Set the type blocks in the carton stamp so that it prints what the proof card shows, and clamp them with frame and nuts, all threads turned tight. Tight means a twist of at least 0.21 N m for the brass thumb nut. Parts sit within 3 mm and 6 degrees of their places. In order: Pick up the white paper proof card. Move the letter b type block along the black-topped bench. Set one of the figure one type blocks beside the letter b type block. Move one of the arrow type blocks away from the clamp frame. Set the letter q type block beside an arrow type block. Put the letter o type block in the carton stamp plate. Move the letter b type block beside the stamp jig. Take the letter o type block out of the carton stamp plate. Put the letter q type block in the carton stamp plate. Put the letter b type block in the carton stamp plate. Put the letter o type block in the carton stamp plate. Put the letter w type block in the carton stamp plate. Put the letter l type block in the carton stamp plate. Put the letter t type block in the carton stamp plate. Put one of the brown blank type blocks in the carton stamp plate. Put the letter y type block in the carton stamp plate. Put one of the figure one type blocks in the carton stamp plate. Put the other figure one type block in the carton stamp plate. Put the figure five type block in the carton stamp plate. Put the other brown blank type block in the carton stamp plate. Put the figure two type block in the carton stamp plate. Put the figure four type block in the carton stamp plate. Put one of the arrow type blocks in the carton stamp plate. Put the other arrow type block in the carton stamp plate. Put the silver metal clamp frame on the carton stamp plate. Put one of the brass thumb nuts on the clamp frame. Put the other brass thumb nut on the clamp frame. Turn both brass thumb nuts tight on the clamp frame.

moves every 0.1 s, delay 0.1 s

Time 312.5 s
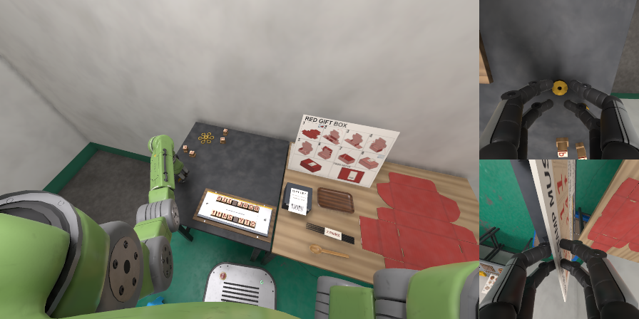C555 R660604192534593485501516599000t518493646i518507646m482507646r482494646e582594222 L421699362500600500404500529022t518521645i518483645m482483645r482517645e439629288 E508555

Lr500507502
L499500500t500501500
hold
hold
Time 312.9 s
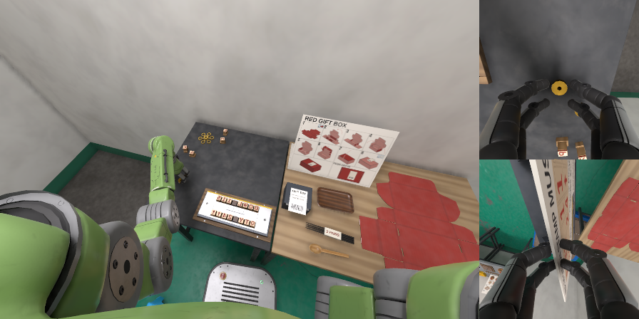C555 R660604193534593485501516599000t518493646i518507646m482507646r482494646e582594222 L421699363500600500404500529031t518524647i518477646m482477647r482523647e439629288 E508555

hold
L499510500t500497500i500503500m500503500r500497500
L499519501t500497499i500505499m500506498r500495498
L499518500t500489496i500516495m500517494r500483494
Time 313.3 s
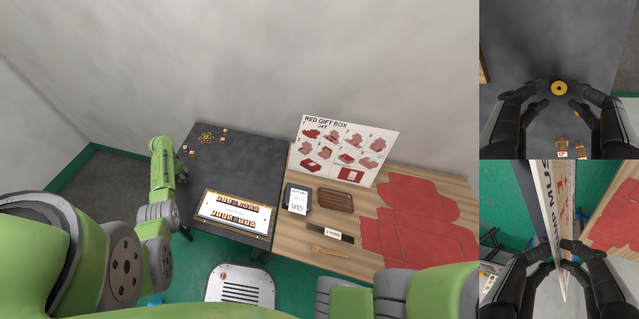C555 R660604193534593485501516599000t518493646i518507646m482507646r482494646e582594222 L421701363500600500404500529031t518524647i518477646m482477647r482523647e439629288 E508555

L499512500t500499499i500502499m500503499r500497499
L498507499t500493498i500510497m500510497r500490497
Lt500503503i500493503m500492504r500508504
Lt500502502m500493503r500506503
